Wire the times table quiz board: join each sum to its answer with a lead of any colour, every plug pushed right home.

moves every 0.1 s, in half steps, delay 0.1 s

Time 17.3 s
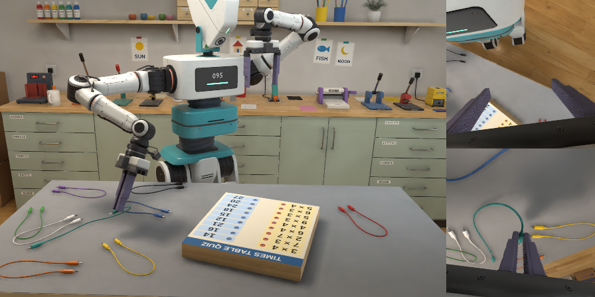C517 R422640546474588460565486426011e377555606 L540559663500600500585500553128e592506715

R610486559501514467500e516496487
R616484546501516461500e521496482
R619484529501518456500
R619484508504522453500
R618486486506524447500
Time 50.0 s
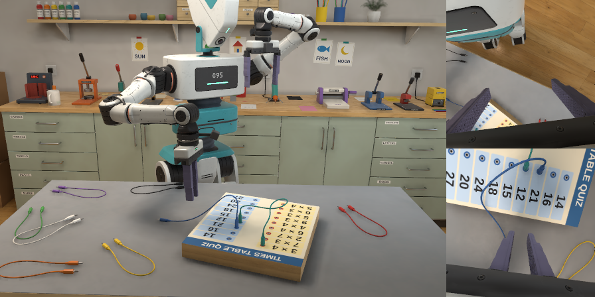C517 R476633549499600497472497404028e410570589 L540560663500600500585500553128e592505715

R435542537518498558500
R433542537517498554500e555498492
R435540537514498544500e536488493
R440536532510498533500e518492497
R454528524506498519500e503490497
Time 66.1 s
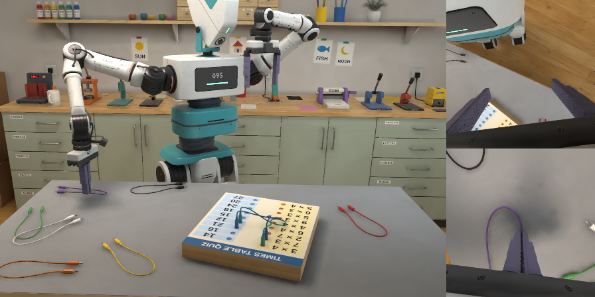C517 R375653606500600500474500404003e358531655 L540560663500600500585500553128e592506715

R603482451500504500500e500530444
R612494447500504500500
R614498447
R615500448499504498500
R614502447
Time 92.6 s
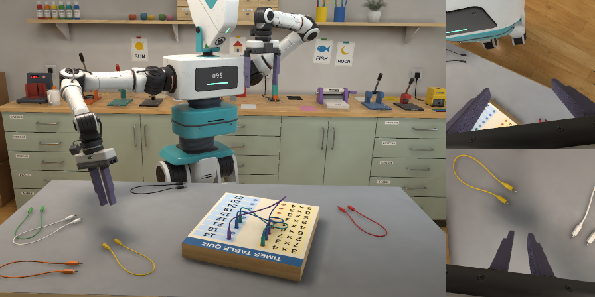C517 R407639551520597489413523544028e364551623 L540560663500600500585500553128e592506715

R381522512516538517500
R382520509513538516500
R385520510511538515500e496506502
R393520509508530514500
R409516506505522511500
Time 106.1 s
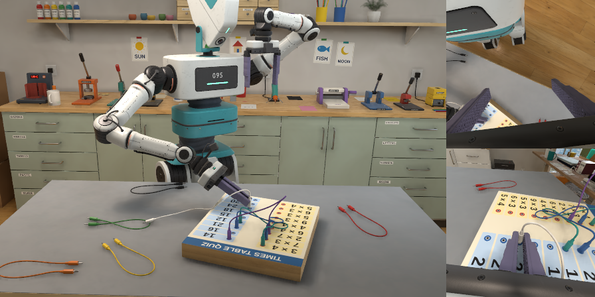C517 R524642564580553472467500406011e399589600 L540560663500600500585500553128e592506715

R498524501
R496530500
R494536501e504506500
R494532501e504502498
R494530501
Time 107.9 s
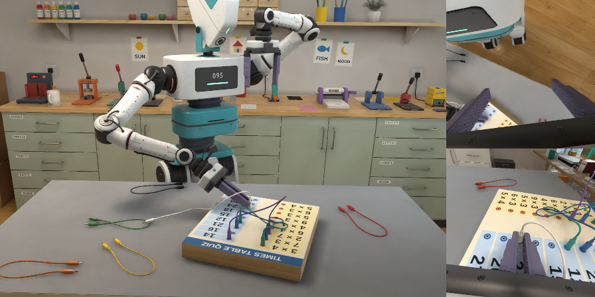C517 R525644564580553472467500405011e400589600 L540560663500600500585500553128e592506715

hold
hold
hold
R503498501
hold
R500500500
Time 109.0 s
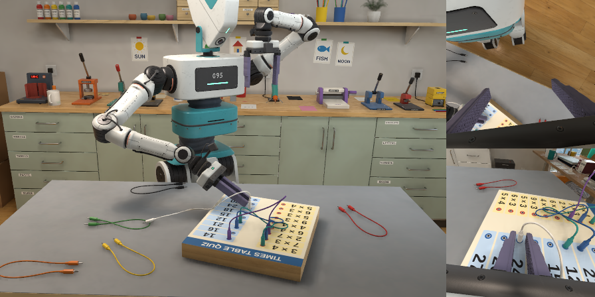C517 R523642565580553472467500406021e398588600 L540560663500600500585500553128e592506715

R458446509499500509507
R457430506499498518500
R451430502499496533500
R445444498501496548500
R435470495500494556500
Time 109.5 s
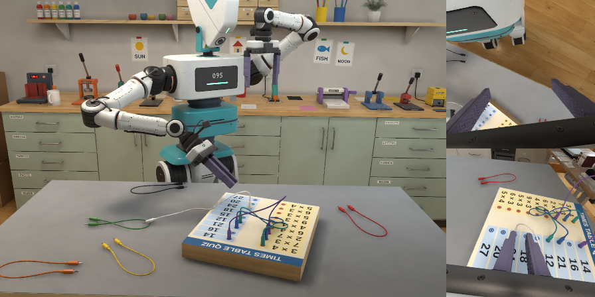C517 R510626566569567473469493405026e390575599 L540560663500600500585500553128e592506715

R423498494502490560500e527462476
R412522492505488561500e530472478
R407534490505490561500e531480480
R405540491505490563500e539490479
R407540490507488562500
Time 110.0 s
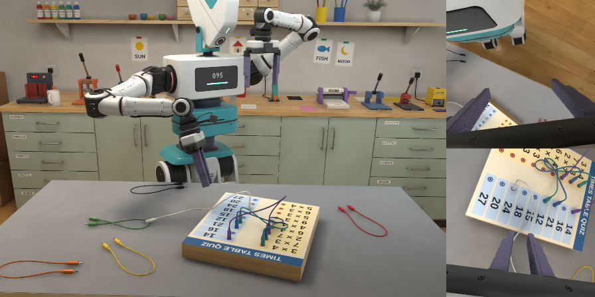C517 R487628564525595479485483403028e396566594 L540560663500600500585500553128e592506715

R407540490509488561500
R406540488511488561500
R404540489511488561500
R404540489513490560500
R409538491511492552500
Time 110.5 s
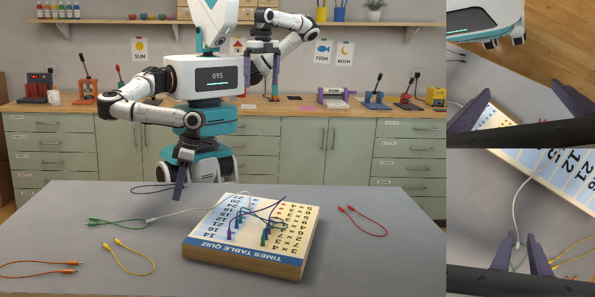C517 R461639562471595489505490401028e407566589 L540560663500600500585500553128e592506715

R414536491511492541500
R430530493507494527500
R452520495504498514500
R472510497
hold
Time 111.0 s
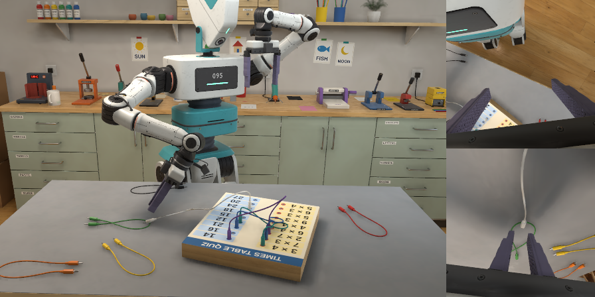C517 R441647560446584495511501401028e410570589 L540560663500600500585500553128e592506715

hold
hold
hold
R501518497501502482500
R502534495502504464500
R500544496503504466500
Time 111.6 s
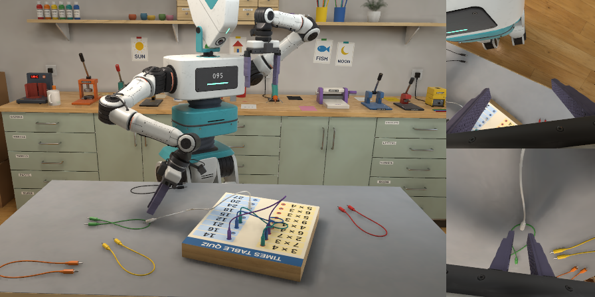C517 R442650559454588495510500400028e408569589 L540560663500600500585500553128e592506715

R503546497503502472500
R501538497
R500528500500500496472
R500516500
hold
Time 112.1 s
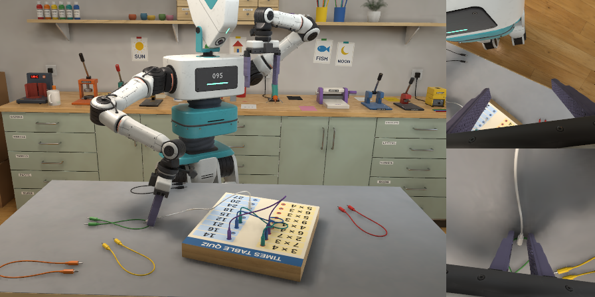C517 R442659559469595497508500400028e400571593 L540560663500600500585500553128e592506715

hold
hold
hold
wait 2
R500506500
R504506500 B501500498
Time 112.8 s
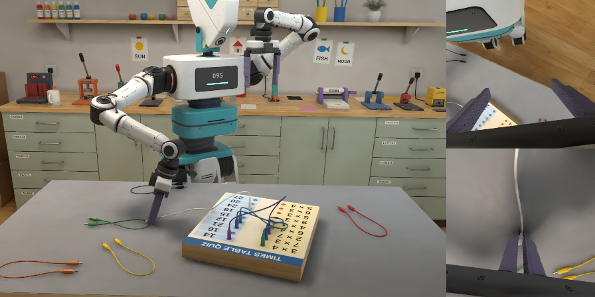C517 R442659559469595497508500400010e399571593 L540560663500600500585500553128e592506715

L498500496 B501500495
R507506501500498500500 L498500494500502500500 B502500492
R507506501 L495500493 B502500490
R507506501501498502500 L495500493500502500500 B503500487
R510506502501496502500 L497500493500502500500 B503500485
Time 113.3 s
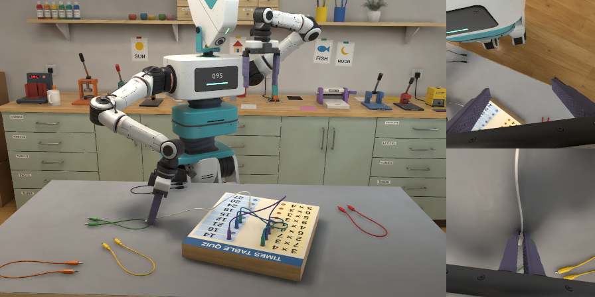C517 R441659559469595498507500400010e398572594 L538560659500600500587500550128e593505709

R514506503501494502500 L497500493500504500500 B504500483
R520506502501494502500 L496500495 B504500481
R524506501501494502500 L496500495 B504500480
R527506502499492503500 B505500479
R529506501499492503500 L498500496500502500500 B505500478
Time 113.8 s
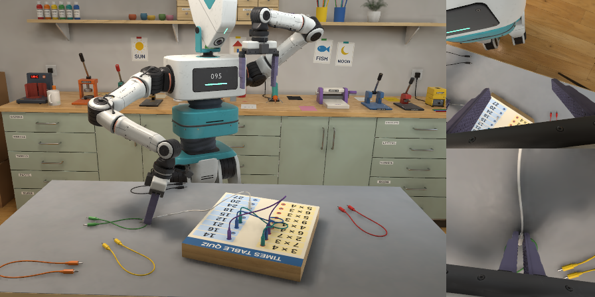C517 R439659560469595499505500400010e397573595 L535560653500600500591500542128e593505700

R532506499501492502500 L498500496 B505500477
R532506499501490502500 B505500477
R534506498501490502500 B505499478
R537506499501492502500 B505499478
R536506498501492502500e532502488 B504500479
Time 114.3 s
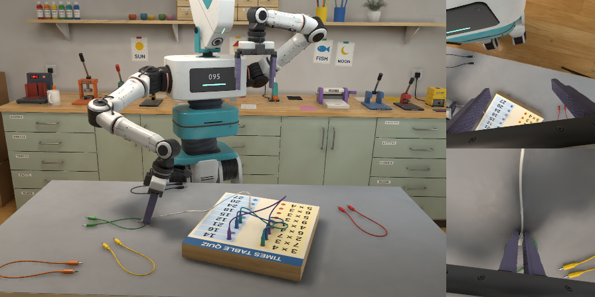C517 R438659560469595499505500400010e396574597 L532560645500600500594500533128e593505687

R536506498498492501500e531496487 L500500500 B504500480
R536506498498490501500e530504489 L503500501 B504500481
R536506498500490500500e530506489 L503500501500498500500 B504500483
R536506498502492499500e530504489 L503500501 B504500485
R535506496500494500500e527506493 L503500503500498500500 B503500488
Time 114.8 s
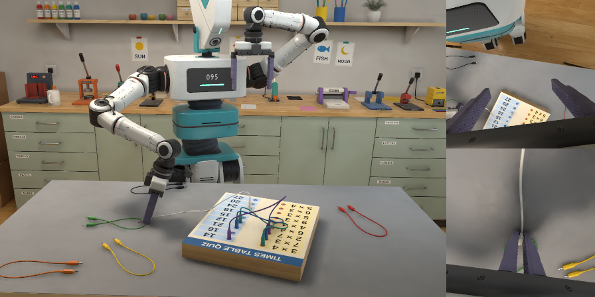C517 R438659560468595498506500400010e397574597 L528560639500600500596500527128e593505676

R533506495499494498500 L504500500 B502500490
R529506496499494498500 L505500502500498500500 B502500492
R523506497499496498500 L503500503 B501500495
R520506496500496500500 L505500502500498500500 B500500498
R518506497 L505500502500498500500
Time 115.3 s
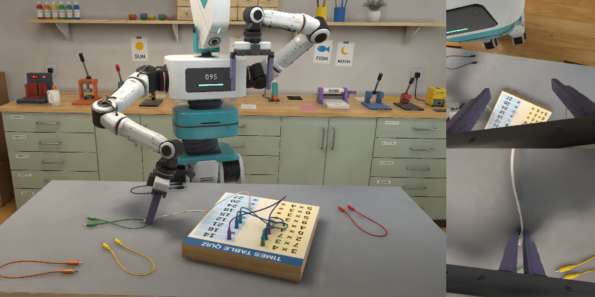C517 R441659559468595498507500400010e399575597 L528559638500600500597500525128e594505672

R514506498 L503500503500498500500
R509506501499498498500 L503502501
R506506499
L499500498
hold
hold
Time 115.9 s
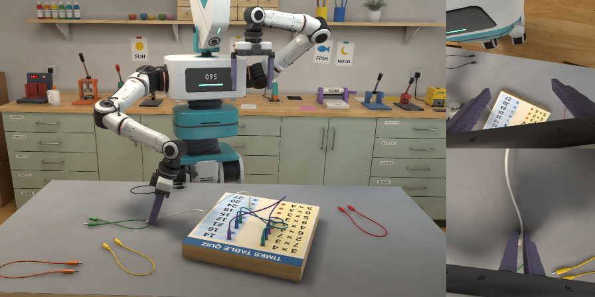C517 R443659558468595497509500400010e401575597 L529560638500600500596500527128e594506673

R500500500500500500500 L499500498500500500460
L499500498500500500460
L500500500500500500460
hold
L500500500500500500460
L502500499500500500460
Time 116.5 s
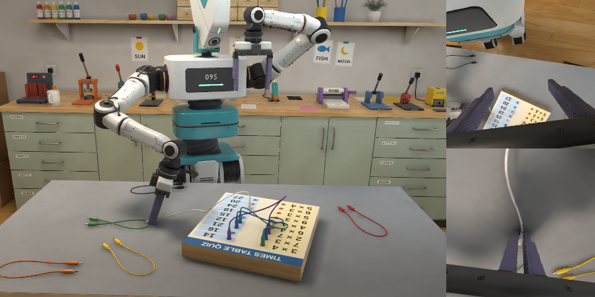C517 R443659558468595497509500400010e401575597 L529560638500600500596500527103e594506673

L502500499500500500460
L500502500500500500460
L500502500500500500460
L500500500500500500476
hold
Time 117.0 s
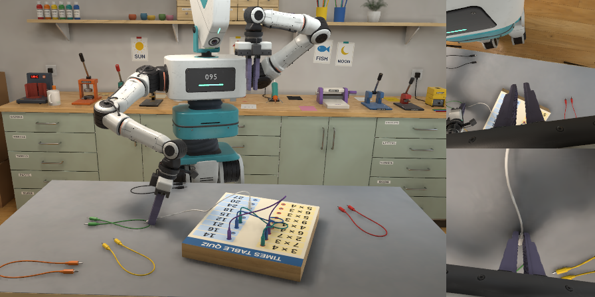C517 R443659558468595497509500400010e401575597 L529560638500600500596500527003e594506673

hold
hold
hold
L500510485498496501500
L501522467496490502500
L503536446493476505500
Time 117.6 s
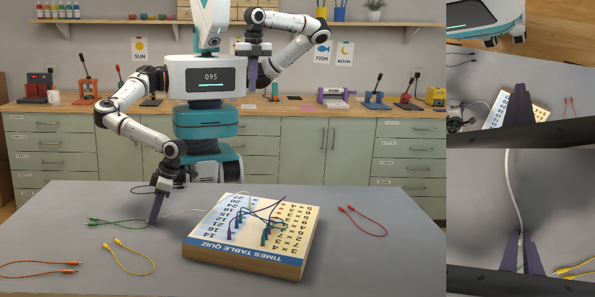C517 R443659559468595497509500400010e401575597 L529561636499600499596501529000e594506672

L504546429490462511500e509516492
L504552418485450515500e513518494
L505554415484444518500e513520494
L505556415485442520500
L506556413485442522500
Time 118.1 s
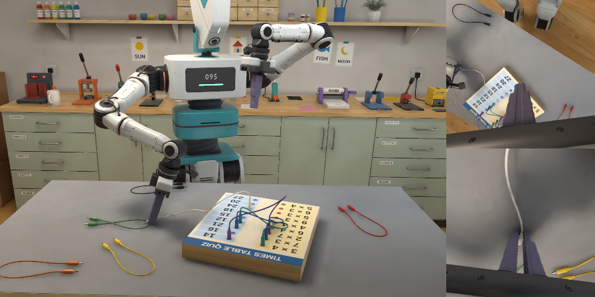C517 R443659558468595497509500400010e401575597 L530574615490599486575516565000e597511669

L504554413487442525500
L505554415488442527500
L505554415488444529500e507524486
L504554413489444531500
L504554413492444532500
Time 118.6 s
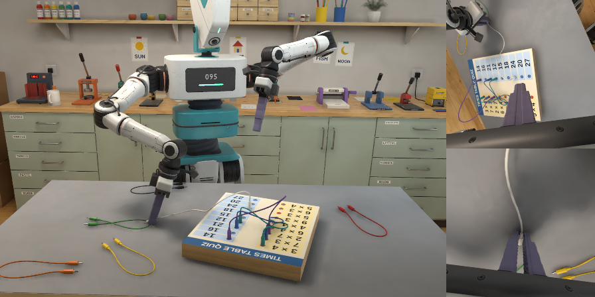C517 R443659558468595497509500400010e401575597 L531590592479593468525536590000e599518665

L505554415493446535500
L506554413494448537500
L506554413495450539500e496538469
L504554413496450541500
L505554415497452543500
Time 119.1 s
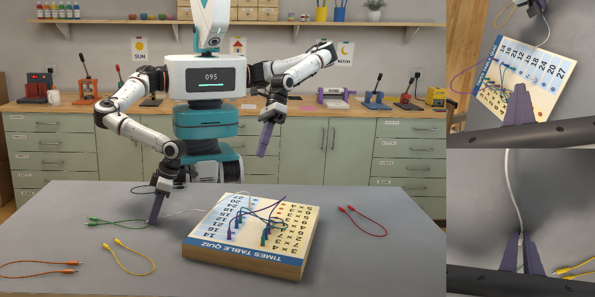C517 R443659558468595497509500400010e401575597 L532605568469582452466538586000e599528657

L505554415497454545500
L507554414500456546500
R500502500 L505558415500458546500
L504564422501462543500
L503570436502472534500
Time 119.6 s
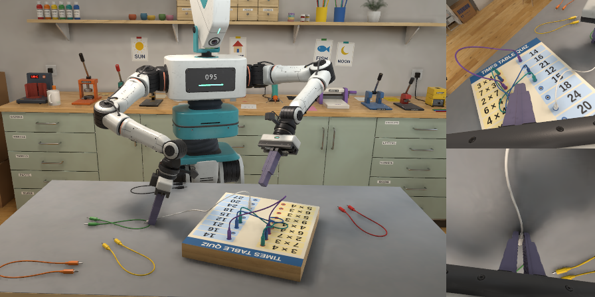C517 R443659558468595497509500400010e401575597 L533623543460567437421510561000e595549646

L505572450499480524500
L504570470499488513500
L502566484
L501556493
L499544498
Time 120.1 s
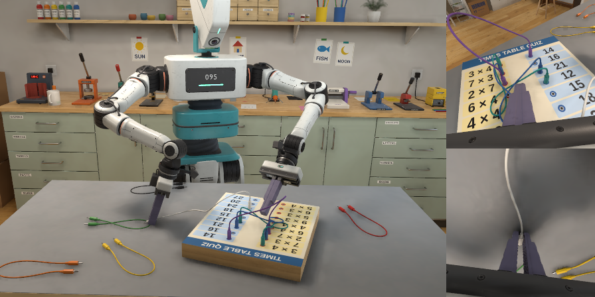C517 R443659558468595497509500400010e401575597 L533640536459563434415500553000e591564642

L502528499
L502514499
L500506500
hold
hold
L500504496
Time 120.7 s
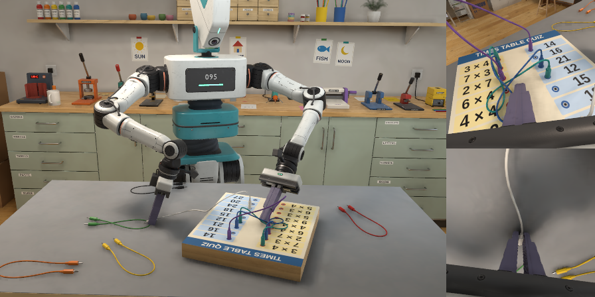C517 R443659558468595497509500400010e401575597 L534645536459562433415500553000e589569642

L501504491
L500504485
L500504480
L506504478
L513504479
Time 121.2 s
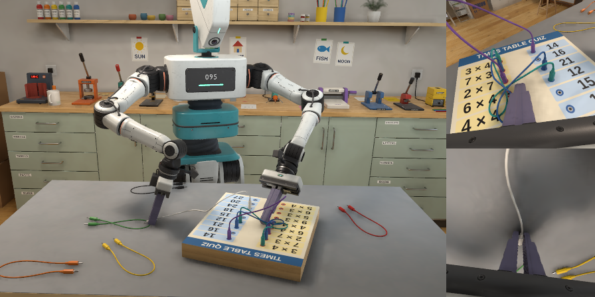C517 R443659558468595497509500400010e401575597 L534645533459562434415500553000e587572641

L519504483
L524504485
L527504486
L528504488
L526504489
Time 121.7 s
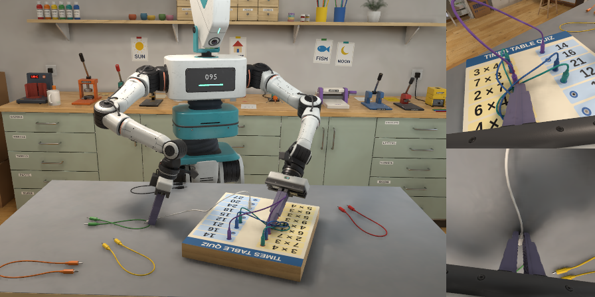C517 R443659559468595497509500400010e401575597 L539645528459562434415500553000e585578641

L525504487
L524504485
L520504487
L515504489
L510504493
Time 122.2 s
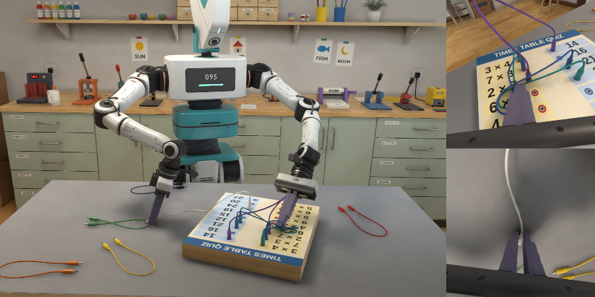C517 R443659558468595497509500400010e401575597 L545645524459562434415500553000e582580640

L507504497
hold
hold
R508484499499500498500
R520464496497502493500 L500504500
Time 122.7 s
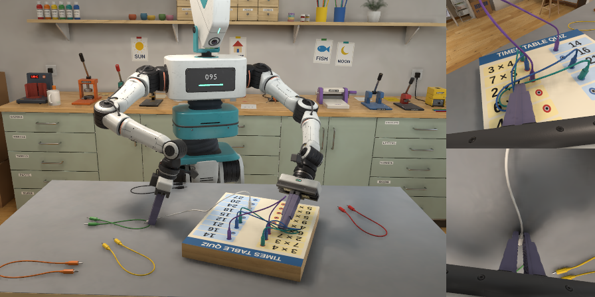C517 R443659559468595497509500400010e401575597 L546645523459562433415500553000e581581640

R543442493493506483500
R568428491490510476500
R588426488488512468500
R603434486486514462500
R607438487487516460500
